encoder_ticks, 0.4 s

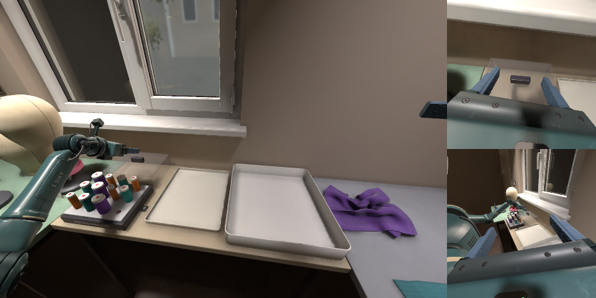R joints 14 52 67 138 -50 83 -4, 235 -274 430, 58 81 -7, 81 -57 17, 110. L joints 52 33 -18 70 -132 59 -18, 717 348 174, 82 -20 -54, -30 -95 -11, 86. Torso joints 319. Base. Camera 119 -9 493, 86 -9 -50, -10 -99 0
2212,2643,2806,3614,1475,2998,2003,110,2645,2424,1845,2842,551,2724,1841,86,319,0,0,2048

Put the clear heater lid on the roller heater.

2212,2644,2806,3614,1476,2998,2003,110,2715,2378,1817,2728,526,2771,1898,86,319,0,0,2048
